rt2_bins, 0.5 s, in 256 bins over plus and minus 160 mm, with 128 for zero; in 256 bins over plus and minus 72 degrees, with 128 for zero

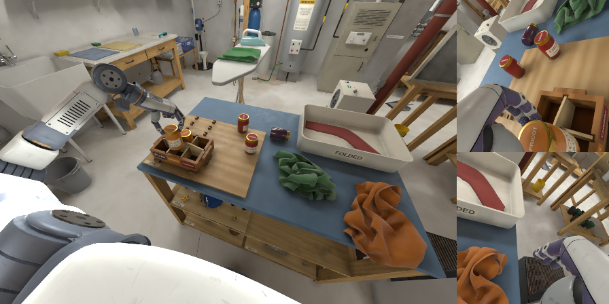R 460 -396 242, 0 0 -100, 88 -48 0, 96, tips 15 -12 123, 21 106 124, 4 106 125, -13 107 122, -28 104 102. L 461 385 184, 1 1 -100, -71 70 0, 45, tips 16 -15 124, 24 -74 126, 6 -75 125, -10 -42 56, -22 -42 51. Camera 125 29 542, 63 24 -74, 36 -93 0

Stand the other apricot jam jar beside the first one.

0 128 128 128 128 128 128 0 128 128 128 128 128 128 128 128 128 128 128 128 128 128 128 128 128 93 128 128 128 175 128 128 128 128 128 128 128 128 128 128 128 128 128 128 128
